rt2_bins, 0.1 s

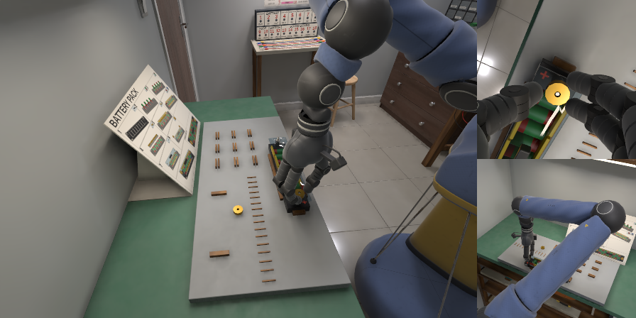R 612 -333 910, 0 0 -100, 99 -11 0, 23, tips 0 -26 177, 15 20 178, -15 21 178. Base. Camera 930 -92 1332, -40 -66 -64, -83 55 -5

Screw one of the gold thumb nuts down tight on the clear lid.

0 128 127 129 128 128 162 212 128 128 129 128 128 128 128 129 128 128 128 128
